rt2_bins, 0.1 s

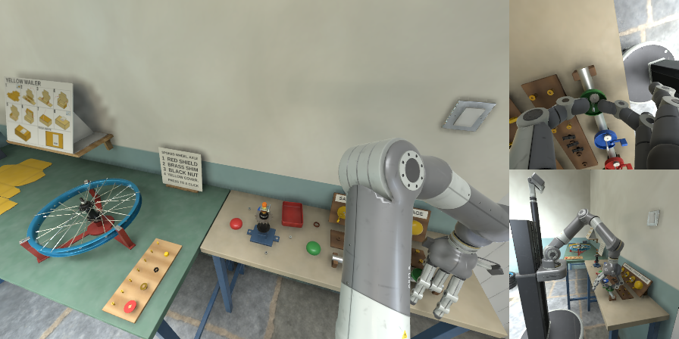R 433 -296 60, -5 2 -100, -92 39 5, 12, tips 0 -20 158, 30 101 173, 0 16 160, -30 102 173. Base. Camera 24 175 734, 76 17 -62, 22 -98 0

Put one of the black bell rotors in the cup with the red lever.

0 131 132 128 124 124 110 230 128 128 128 128 131 127 128 128 128 128 131 126 128 128 128
